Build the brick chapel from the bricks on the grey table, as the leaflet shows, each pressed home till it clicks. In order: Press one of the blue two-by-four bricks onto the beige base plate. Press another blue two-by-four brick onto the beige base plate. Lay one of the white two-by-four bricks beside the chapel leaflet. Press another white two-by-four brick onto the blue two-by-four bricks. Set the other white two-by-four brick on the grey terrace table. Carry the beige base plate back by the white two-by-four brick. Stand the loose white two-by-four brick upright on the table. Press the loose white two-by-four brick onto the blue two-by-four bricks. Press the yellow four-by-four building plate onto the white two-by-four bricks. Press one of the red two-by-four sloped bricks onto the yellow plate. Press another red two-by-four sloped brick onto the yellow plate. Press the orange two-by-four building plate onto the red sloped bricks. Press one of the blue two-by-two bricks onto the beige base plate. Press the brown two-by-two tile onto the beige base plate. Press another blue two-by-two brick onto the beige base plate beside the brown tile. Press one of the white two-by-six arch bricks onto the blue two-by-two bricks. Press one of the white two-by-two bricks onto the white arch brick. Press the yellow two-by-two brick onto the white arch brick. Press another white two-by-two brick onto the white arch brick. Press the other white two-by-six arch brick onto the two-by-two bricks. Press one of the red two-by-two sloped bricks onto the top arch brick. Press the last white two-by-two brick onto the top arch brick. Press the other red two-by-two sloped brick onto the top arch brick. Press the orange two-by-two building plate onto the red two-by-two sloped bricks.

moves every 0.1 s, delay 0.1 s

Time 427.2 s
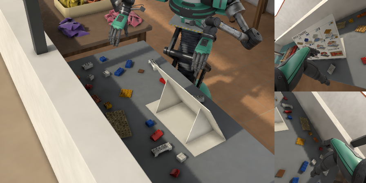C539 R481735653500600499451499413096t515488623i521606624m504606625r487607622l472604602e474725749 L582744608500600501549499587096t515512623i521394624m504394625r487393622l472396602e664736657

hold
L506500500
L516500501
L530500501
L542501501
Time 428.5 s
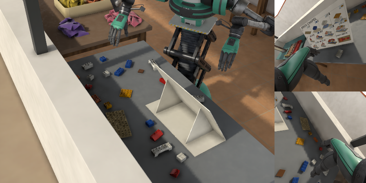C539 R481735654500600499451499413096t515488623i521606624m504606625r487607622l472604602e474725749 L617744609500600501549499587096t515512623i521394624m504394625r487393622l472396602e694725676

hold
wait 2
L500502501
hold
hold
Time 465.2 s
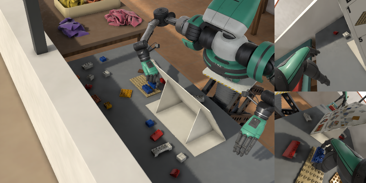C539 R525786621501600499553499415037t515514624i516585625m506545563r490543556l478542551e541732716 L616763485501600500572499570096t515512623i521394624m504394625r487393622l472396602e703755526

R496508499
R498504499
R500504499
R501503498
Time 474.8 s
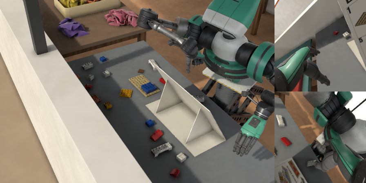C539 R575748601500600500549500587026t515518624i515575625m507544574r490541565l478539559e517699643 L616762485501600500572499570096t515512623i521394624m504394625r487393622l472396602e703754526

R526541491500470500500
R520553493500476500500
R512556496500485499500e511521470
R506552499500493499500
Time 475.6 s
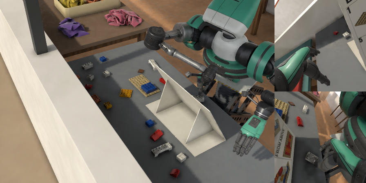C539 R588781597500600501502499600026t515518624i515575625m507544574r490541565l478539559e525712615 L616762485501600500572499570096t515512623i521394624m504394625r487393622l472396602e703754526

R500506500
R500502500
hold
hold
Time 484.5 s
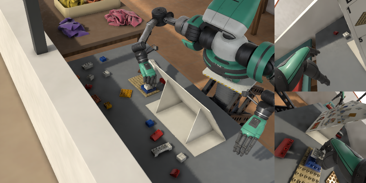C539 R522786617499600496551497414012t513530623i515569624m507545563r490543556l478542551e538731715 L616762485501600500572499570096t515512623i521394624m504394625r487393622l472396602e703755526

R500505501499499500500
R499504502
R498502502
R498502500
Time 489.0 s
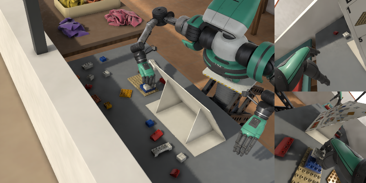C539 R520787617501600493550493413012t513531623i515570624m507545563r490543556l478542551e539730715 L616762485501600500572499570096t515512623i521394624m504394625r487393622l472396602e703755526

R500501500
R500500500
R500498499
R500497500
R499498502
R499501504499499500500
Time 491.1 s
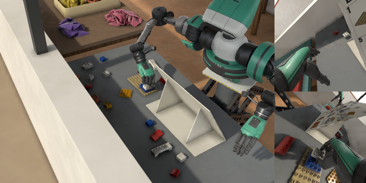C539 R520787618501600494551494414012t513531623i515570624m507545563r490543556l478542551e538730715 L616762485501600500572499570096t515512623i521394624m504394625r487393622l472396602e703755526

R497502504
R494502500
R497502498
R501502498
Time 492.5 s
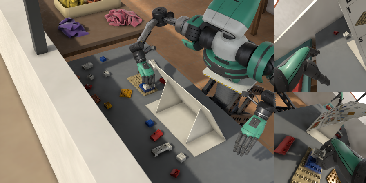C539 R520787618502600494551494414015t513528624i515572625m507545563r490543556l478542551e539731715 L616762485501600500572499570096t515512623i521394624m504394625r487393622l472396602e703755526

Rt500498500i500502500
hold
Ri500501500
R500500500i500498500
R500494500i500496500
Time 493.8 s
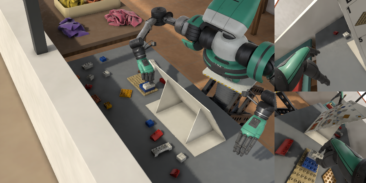C539 R519780618500600500551500414007t515532624i515564625m506543574r490541566l479539560e537730714 L616762485501600500572499570096t515512623i521394624m504394625r487393622l472396602e703755526

Rt500504500i500496500
Rt500504500i500496500
Rt500504500
Rt500504500i500496500
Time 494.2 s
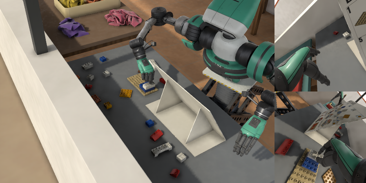C539 R519780618500600500551500414001t515536624i516559625m506544574r490541566l479539560e537730714 L616762485501600500572499570096t515512623i521394624m504394625r487393622l472396602e703755526

Rt500504500i500496500
Rt500504500i500496500
Rt500504500i501495500
Ri501495500
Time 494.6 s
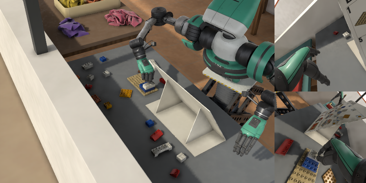C539 R519780618500600500551500414000t515540624i516555625m506544574r490541566l479539560e537730714 L616762485501600500572499570096t515512623i521394624m504394625r487393622l472396602e703755526

R500501500t500496500i500501500
R500503500
R500506500
R500511500
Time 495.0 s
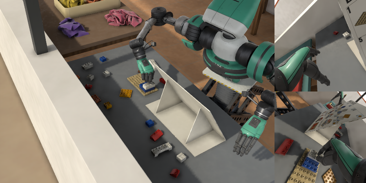C539 R519781618500600500551500414000t515538625i516555626m506544574r490541566l479539560e537729713 L616762485501600500572499570096t515512623i521394624m504394625r487393622l472396602e703755526

R500514500i500502500
R499518502
R499520503i499505502
R498518502i499507502
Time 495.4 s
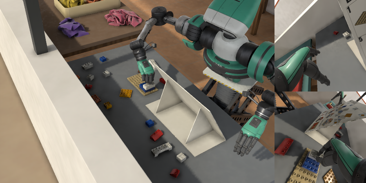C539 R519782617500600499551499414000t515536625i517552624m506544574r490541566l479539560e536729713 L617762485501600500572499570096t515512623i521394624m504394625r487393622l472396602e703755526

R498518502502500500500t500502500i498508503
R498518503i498509503
Ri498510503
R498517503t500503499i498511503
R499512501501500500500i498512503
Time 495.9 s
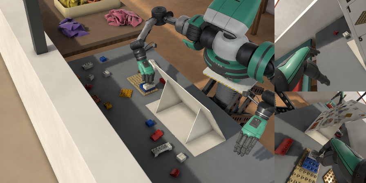C539 R519782617500600499551499414000t515536625i517551624m506544574r490541566l479539560e536729713 L617763485501600500572499570096t515512623i521394624m504394625r487393622l472396602e703755526

R500506500500500500500i498513504
R501504500i498514504
R501502500
R501502499t501500500i498512502
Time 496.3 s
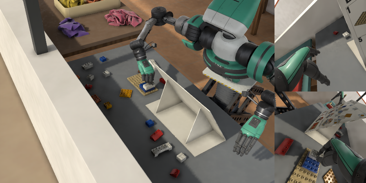C539 R519782618500600499551499414000t514539624i516555625m506544574r490541566l479539560e537729714 L616762485501600500572499570096t515512623i521394624m504394625r487393622l472396602e703755526

R500500499t501498501
R500496500t501498501i499503501
R500493500t500498501i500496500
R500495500i501491498
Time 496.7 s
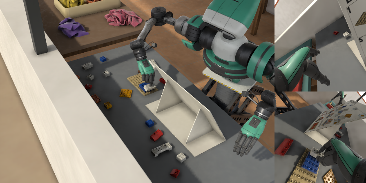C539 R519781617500600499551499414001t515539624i515567628m506544574r490541566l479539560e537729714 L616762485501600500572499570096t515512623i521394624m504394625r487393622l472396602e703755526

R500498500i502491498
hold
Ri500498499
hold
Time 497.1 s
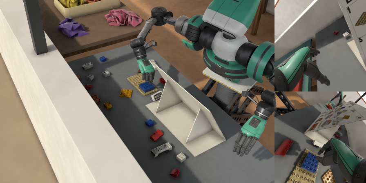C539 R519780617500600499551499414000t515537625i516558626m506544574r490541566l479539560e537729714 L616762485501600500572499570096t515512623i521394624m504394625r487393622l472396602e703755526

hold
hold
hold
hold
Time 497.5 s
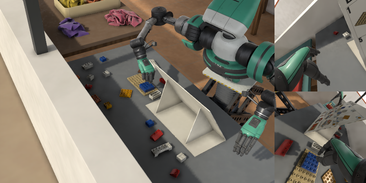C539 R519780617500600499551499414000t515537625i516556625m506544574r490541566l479539560e537729714 L616762485501600500572499570096t515512623i521394624m504394625r487393622l472396602e703755526

R498491502500501500500
R492482505500504500500t500497500i500503500e504504502
R478480513500510501500t500492500i499508500e508507505
R464486522500516501500t500486500i499514500e512508508
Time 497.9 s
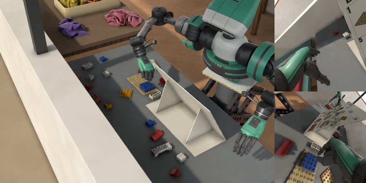C539 R518776618500600499549499413000t515537625i516557625m506544574r490541566l479539560e538730714 L616762485501600500572499570096t515512623i521394624m504394625r487393622l472396602e703755526

R452492530500521500500t500483499i499517500e513508508
R445497534500523499500t500481499i500519500
R442501536501524500500t500481500i500518500
R442503536501525500500t500483500i500517500
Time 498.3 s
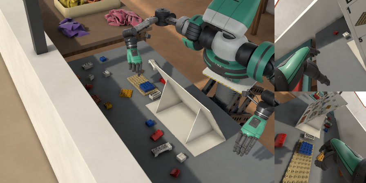C539 R500771629499600499524499403025t515520624i515575625m506544574r490541566l479539560e542733718 L616762485501600500572499570096t515512623i521394624m504394625r487393622l472396602e703755526

R442504536501525501500e501502500
R441504536501525501500t500494500
R441505536501525501500
R441506536501525501500
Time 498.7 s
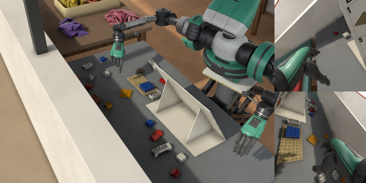C539 R477772644500600499489499401049t515503624i515591625m506544574r490541566l479539560e543733718 L616762485501600500572499570096t515512623i521394624m504394625r487393622l472396602e703755526

R442507536501525501500
R442506536501525501500
R442507535501525501500
R442508534500525501500
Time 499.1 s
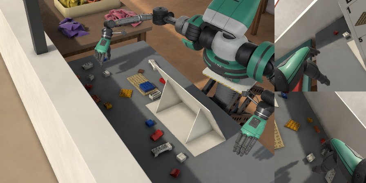C539 R453775659500600500456500410051t515502624i515591625m506544574r490541566l479539560e538729714 L616762485501600500572499570096t515512623i521394624m504394625r487393622l472396602e703755526

R446510532501523501500
R453511529501520501500
R465514521501515501500
R476516514501511501500
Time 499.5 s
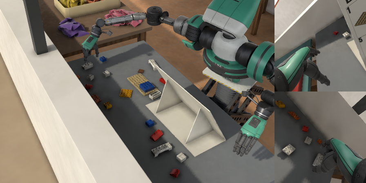C539 R432778672501600500430500429051t515502624i515591625m506544574r490541566l479539560e528725705 L616762485501600500572499570096t515512623i521394624m504394625r487393622l472396602e703755526

R487515507
R495511503501502501500
R499507500
hold
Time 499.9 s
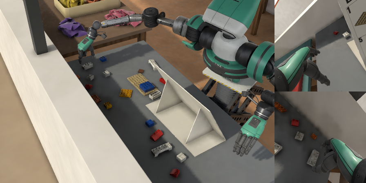C539 R425783676500600500423501436051t515502624i515591625m506544574r490541566l479539560e524725700 L616762485501600500572499570096t515512623i521394624m504394625r487393622l472396602e703755526

hold
hold
R500510500
R501519499499500500500
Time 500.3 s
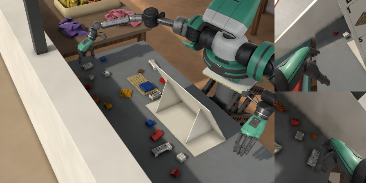C539 R425784676500600501423500436051t515502624i515591625m506544574r490541566l479539560e524725700 L616762485501600500572499570096t515512623i521394624m504394625r487393622l472396602e703755526

R501522499
R500518500
R500514500
R500511500
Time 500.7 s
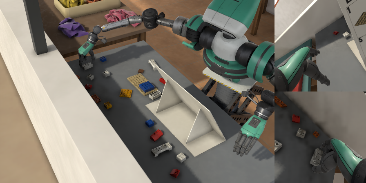C539 R425791675500600500423500436051t515502624i515591625m506544574r490541566l479539560e523726699 L616762485501600500572499570096t515512623i521394624m504394625r487393622l472396602e703755526

R500508500
R500505500
R500503500
hold
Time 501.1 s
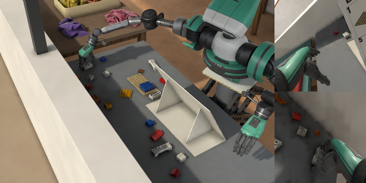C539 R425794675500600500423500436051t515502624i515591625m506544574r490541566l479539560e523727698 L616762485501600500572499570096t515512623i521394624m504394625r487393622l472396602e703755526

hold
R500498500
R500494501t500502500i500496500
R500494500t500505500i500494500
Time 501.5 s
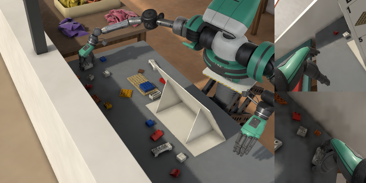C539 R425794675500600500423500436051t515502624i515591625m506544574r490541566l479539560e523727698 L616762485501600500572499570096t515512623i521394624m504394625r487393622l472396602e703755526

hold
Rt500504500i500494500
Rt500504500i500495500
Rt500504500i500495500
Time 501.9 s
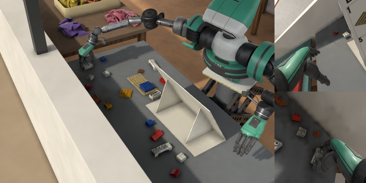C539 R425792675500600500423500436042t515507624i515584625m506544574r490541566l479539560e523726699 L616762485501600500572499570096t515512623i521394624m504394625r487393622l472396602e703755526

Rt500507500i500493500l500501499
Rt501526497i502475496m500500497r500500498l500501498
Rt503543490i504459488r500500497l501500497
Rt504548486i506454484m500500497l501500497
Rt505549485i508452483m500500497r500500497
Rt504549485m500500497r500500497l501501497
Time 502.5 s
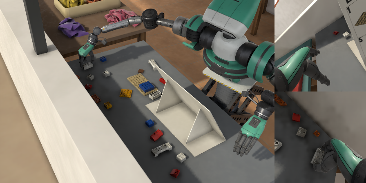C539 R425792675500600500423500436038t515510624i513581625m506544572r490541563l479539557e523726699 L616762485501600500572499570096t515512623i521394624m504394625r487393622l472396602e703755526

Ri508451482m500500497
Rt503546485m500500497r500500497l500500498
Rt503546485i508449482m500500497l500500498
hold
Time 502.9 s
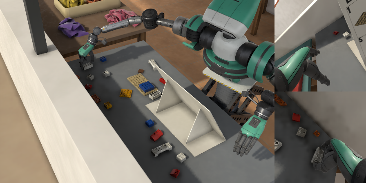C539 R425792675500600500423500436037t515512624i516584625m506544568r490541560l479540554e523726699 L616762485501600500572499570096t515512623i521394624m504394625r487393622l472396602e703755526

Rt504545486m500500497r500501497l500501498
hold
hold
R501491500500499500500m500501498r500501499l500501499
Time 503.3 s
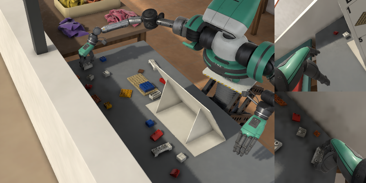C539 R425792675500600500423500436036t514513624i515584625m506544564r490541557l478540552e523726699 L616762485501600500572499570096t515512623i521394624m504394625r487393622l472396602e703755526

R503482498500497500500
R512476493500489500500
R522476486500480500500r499501499
R532480481500471500500
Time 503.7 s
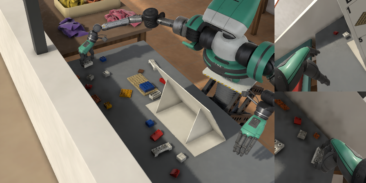C539 R427786674500600500427500432037t514513624i515584625m506545563r490542556l478541551e525726701 L616762485501600500572499570096t515512623i521394624m504394625r487393622l472396602e703755526

R537486477500466499500
R539491475499464499500
R540493475499463499500
R540495475499463499500
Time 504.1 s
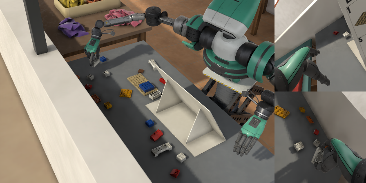C539 R441780666499600500463500407037t514513624i515584625m506545563r489543556l478542551e528725705 L616762485501600500572499570096t515512623i521394624m504394625r487393622l472396602e703755526

R540496475499463499500
R540497475499463499500
R540497475500463499500
R540498475500464499500
